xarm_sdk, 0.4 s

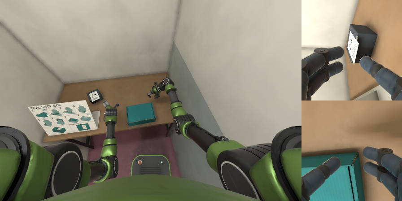R 661 -20 143, 13 20 -97, 14 -97 -18, 30, tips 0 -24 146, 12 23 147, -12 23 147. L 592 411 135, 76 61 -24, -16 -19 -97, 22, tips 0 20 145, 12 -19 146, -12 -19 146. Base. Head 0 57. Camera 104 1 941, 54 0 -84, 0 -100 0
right.set_servo_cartesian([661.4, -19.8, 143.4, -169.2, -9.0, 6.5])
right.set_gripper_position(202)
right.move_thumb(0.0, -24.0, 145.6)
right.move_index(11.5, 23.1, 146.7)
right.move_middle(-11.5, 23.0, 146.8)
left.set_servo_cartesian([591.9, 410.6, 134.9, -104.0, -2.8, -50.7])
left.set_gripper_position(145)
left.move_thumb(0.0, 19.7, 145.5)
left.move_index(11.5, -19.2, 146.5)
left.move_middle(-11.5, -18.7, 146.5)
base.move(0.0, 0.0, 0.0)
head.move(0.0, 57.1)

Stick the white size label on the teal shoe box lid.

right.set_servo_cartesian([661.4, -19.7, 143.3, -169.2, -9.0, 6.5])
right.set_gripper_position(204)
right.move_thumb(0.0, -24.2, 145.4)
right.move_index(11.5, 23.6, 146.5)
right.move_middle(-11.5, 23.4, 146.7)
left.set_servo_cartesian([632.4, 506.5, 90.3, -95.3, 0.0, -44.5])
left.set_gripper_position(148)
left.move_thumb(0.0, 20.1, 145.8)
left.move_index(11.5, -19.5, 147.2)
left.move_middle(-11.5, -19.5, 147.0)
base.move(-0.1, 0.2, 0.0)
